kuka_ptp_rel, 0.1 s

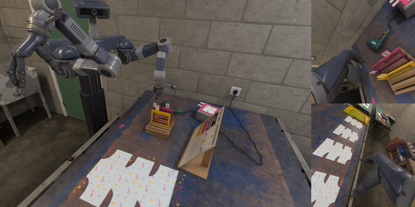R joints -8 107 37 86 -97 -109 -1, 389 -441 589, 14 6 -99, 12 -99 -5, 96, tips 15 -12 123, 21 106 124, 4 106 125, -13 107 122, -28 104 102. L joints 28 107 -114 91 -70 104 -20, 394 210 255, -23 -12 -97, 33 -94 4, 19, tips 15 -30 124, 24 -64 125, 6 -64 125, -10 -41 66, -22 -39 60. Torso joints 694. Base. Camera 971 -594 790, -51 69 -51, 79 61 5

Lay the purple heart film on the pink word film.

L: PTP_REL {A1 -0.92, A2 -0.72, A3 -0.47, A4 -0.44, A5 -0.22, A6 0.08, A7 0.23}
